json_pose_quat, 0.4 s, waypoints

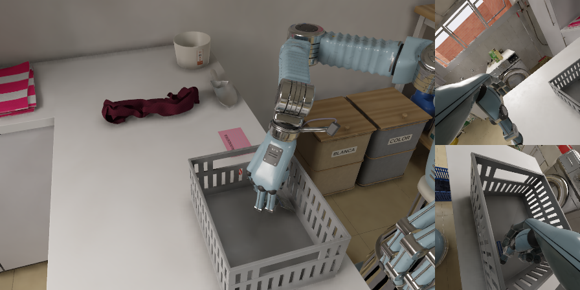R 494 -134 879, -40 -37 -84, 67 50 -55, 23, tips 17 69 126, 25 109 128, 7 109 127, -9 63 72, -21 61 63. L 495 245 1175, 0 0 -100, -100 0 0, 108, tips 16 -23 126, 25 -155 127, 6 -155 127, -11 -156 122, -28 -156 103. Camera 805 397 1523, -23 -73 -64, -95 30 0
{"right": {"position": [0.494, -0.134, 0.879], "rotation": [0.103, -0.423, -0.860, 0.267], "gripper": 0.023, "thumb": [0.017, 0.069, 0.126], "index": [0.025, 0.109, 0.128], "middle": [0.007, 0.109, 0.127], "ring": [-0.009, 0.063, 0.072], "little": [-0.021, 0.061, 0.063]}, "left": {"position": [0.495, 0.245, 1.175], "rotation": [0.001, 0.708, -0.707, -0.001], "gripper": 0.108, "thumb": [0.016, -0.023, 0.126], "index": [0.025, -0.155, 0.127], "middle": [0.006, -0.155, 0.127], "ring": [-0.011, -0.156, 0.122], "little": [-0.028, -0.156, 0.103]}}

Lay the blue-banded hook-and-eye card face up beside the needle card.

{"right": {"position": [0.489, -0.134, 0.881], "rotation": [0.203, -0.561, -0.742, 0.307], "gripper": 0.024, "thumb": [0.016, 0.069, 0.126], "index": [0.026, 0.109, 0.128], "ring": [-0.010, 0.064, 0.071], "little": [-0.020, 0.061, 0.062]}}
